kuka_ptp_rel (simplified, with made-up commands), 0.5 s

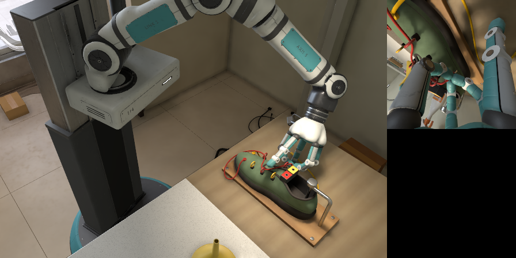R joints -22 50 81 -36 70 51, 635 89 80, -2 -61 -80, 99 -14 8, 2, tips 0 -9 133, 96 -31 143, 6 5 132, -6 9 133, -97 -32 142. Torso joints 736. Base. Camera 730 -590 825, -39 61 -69, 84 54 0

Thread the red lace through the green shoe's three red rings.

PTP_REL {A1 1.74, A2 2.44, A3 -6.10, A4 4.94, A5 1.49, A6 4.37}
GRIP(0.4)
